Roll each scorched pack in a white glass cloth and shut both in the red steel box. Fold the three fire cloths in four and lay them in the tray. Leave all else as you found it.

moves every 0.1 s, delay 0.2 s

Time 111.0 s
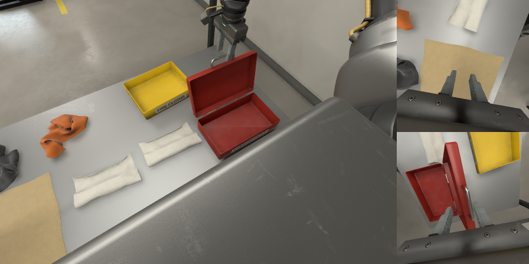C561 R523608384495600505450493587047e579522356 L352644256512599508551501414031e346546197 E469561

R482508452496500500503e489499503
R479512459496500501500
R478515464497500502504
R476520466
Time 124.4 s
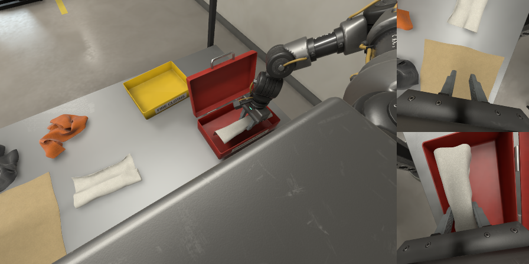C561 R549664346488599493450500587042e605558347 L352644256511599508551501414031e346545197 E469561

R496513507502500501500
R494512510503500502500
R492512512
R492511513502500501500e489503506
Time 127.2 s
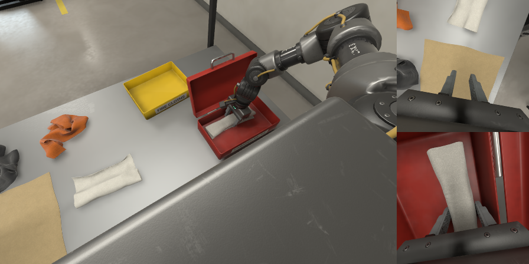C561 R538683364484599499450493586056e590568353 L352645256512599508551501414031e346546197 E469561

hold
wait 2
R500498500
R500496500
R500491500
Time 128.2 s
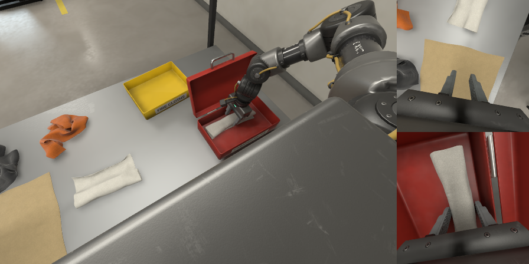C561 R538678364484599500450492586056e591566353 L352645256511599508551501414031e346546197 E469561

R501470494498500499503e506481500
R500464491497500498500e508479499
R498461487496500498504e509480498
R495464485496500498500e503483500
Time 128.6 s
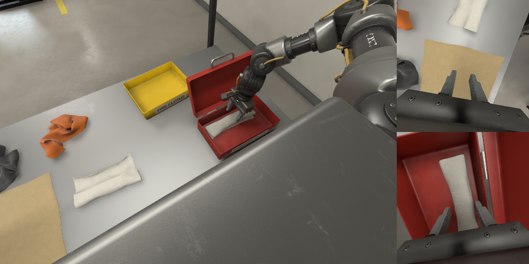C561 R539666362485599498450495586059e595558353 L352645256512599508551501414031e346546197 E469561

R493471485497500498500e498485502
R487481485
R480489483499500499504
R470493480
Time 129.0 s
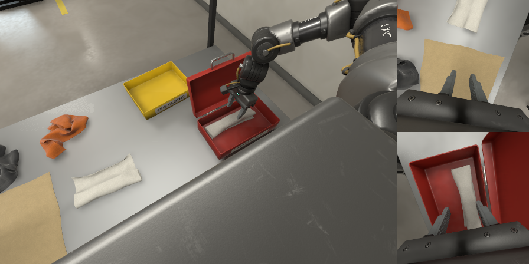C561 R536654356487599494450499587060e595552353 L352645256511599508551501414031e346546198 E469561

R462494476
R456495472
R453496469499500500504e449501516
R449497468e443502515
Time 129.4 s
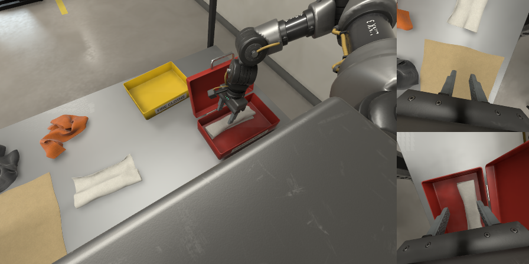C561 R522652347488599494450499587064e583553358 L352645256511599508551501414031e346546197 E469561

R449497468e439501512
R451498470500500501500
R454499471
R455501472499501502500
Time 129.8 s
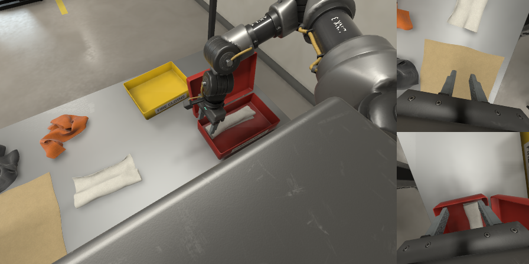C561 R503650335488599493450500587068e560553363 L352645256511599508551501414031e346546197 E469561

R454501474499501503503
R454503474499501503500e450507494
R454504474498501502500
R453506473498501502500
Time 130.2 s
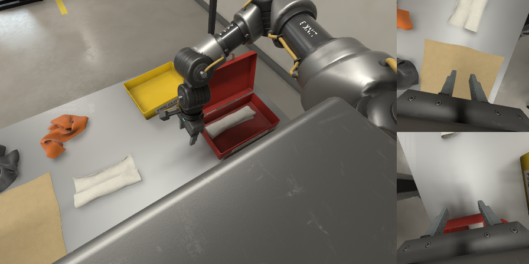C561 R484651325485599493451499587071e539557362 L352645256511599508551501414031e346546197 E469561

R452506474499502503500
R452507474499502503500
R453508475499501503500e457511482
R454509475498501503500e459510480
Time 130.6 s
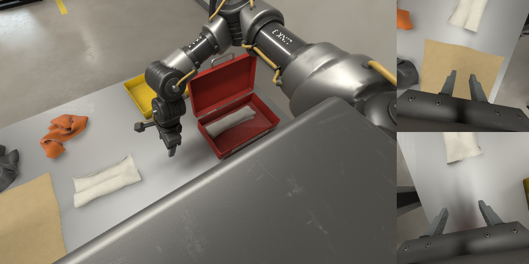C561 R466653314482598491453500588071e521561357 L352645256511599508551501414031e346546197 E469561

R454509475499501503500
R455510476499501503500
R457510478499501503500
R460510479498502503500
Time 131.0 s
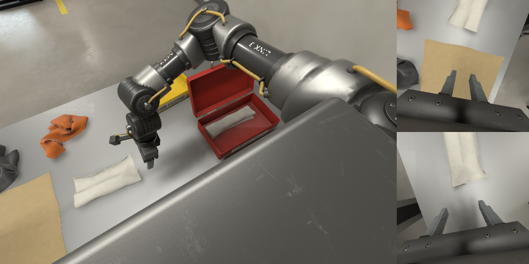C561 R447657305479597490454499589071e505566349 L352645256511599508551501414031e346546197 E469561

R461509480499502503500
R464510481499502503500e475511477
R465510483499501503500e477508478
R469510484499501503500
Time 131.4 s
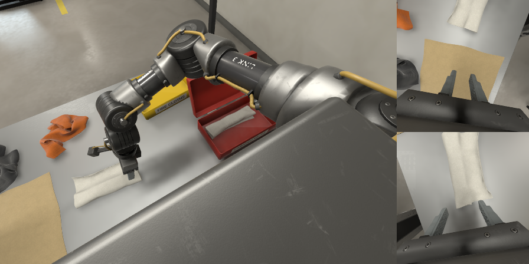C561 R432661297475596488456500590071e494571339 L352645256511599508551501414031e346546197 E469561

R471509485499501503500
R473510486499501503500
R475511488
R477511489499501502500
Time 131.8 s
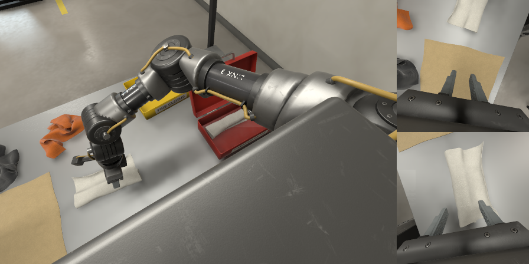C561 R420665291472595487457500591071e486575331 L352645256512599508551501414031e346546197 E469561

R480511490499501502500
R485508493
R491505495500500502500
R496502499
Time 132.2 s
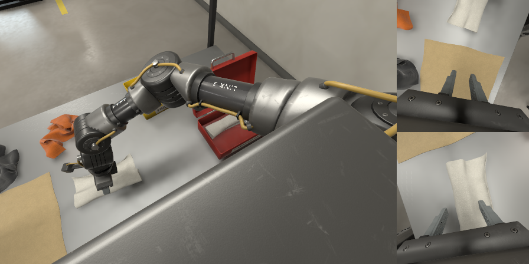C561 R412670287470594486458500591071e482579324 L352645256512599508551501414031e346546197 E469561

hold
R500500500
hold
hold
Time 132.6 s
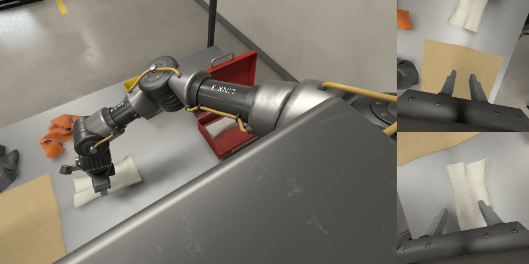C561 R410670287469594486458499591071e481579323 L352645256511599508551501414031e346546197 E469561

R500502500
R499506500
R499511499
R499515499500501500500
R499517499
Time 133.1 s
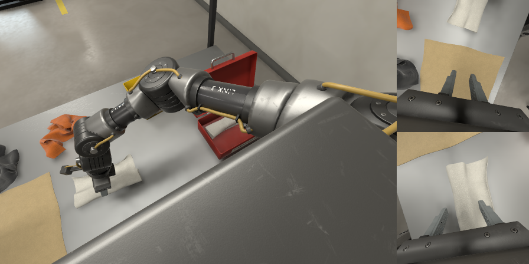C561 R410672287469594486458499591071e481581322 L352645256512599508551501414031e346546197 E469561

R499516500e498507492
R500515500
R500513500
R500512500
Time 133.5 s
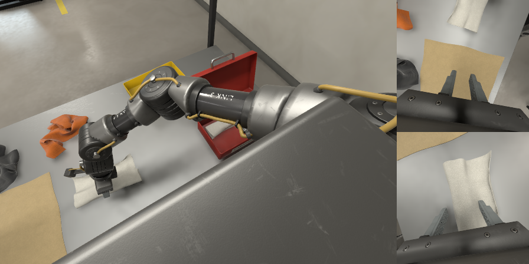C561 R410678286469594486459499591071e481584319 L352645256512599508551501414031e346546197 E469561

R500510499
R500507500
R500504500
hold
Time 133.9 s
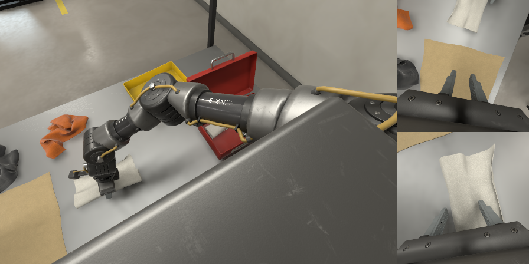C561 R410682286468594487459499591071e481587317 L352645256511599508551501414031e346546197 E469561

hold
hold
R500500500500500500495
hold
R500500500500500500495
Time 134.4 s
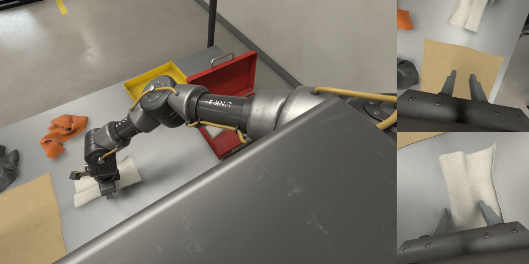C561 R409684286468594487459499591071e481587317 L352645256512599508551501414031e346546197 E469561

R501500500500500500495
hold
R500500500500500500495
hold
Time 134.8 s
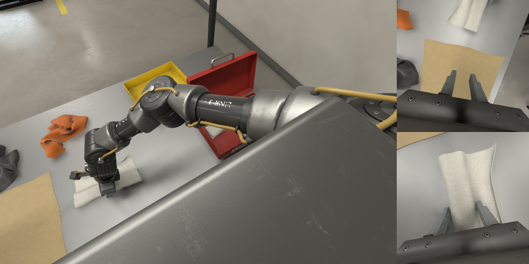C561 R410684286468594487459499591061e481587317 L352645256512599508551501414031e346546197 E469561

R500500500500500500495
hold
R501500500500500500495
hold
